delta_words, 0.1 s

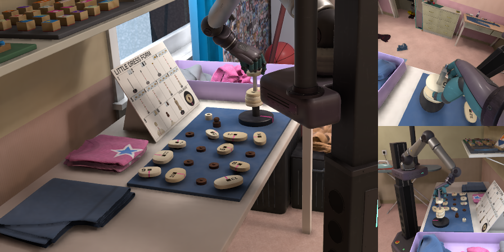R 198 577 1926, 20 91 36, 88 0 -47, 32, tips 15 13 124, 15 76 126, 6 45 65, -10 42 58, -22 41 53. Base. Camera 783, -3 37 93, 100 7 0

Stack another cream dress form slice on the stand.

R down 56 near 1 tipaway 0 close 16t500506499i501494500m500499500r500499501l500500500
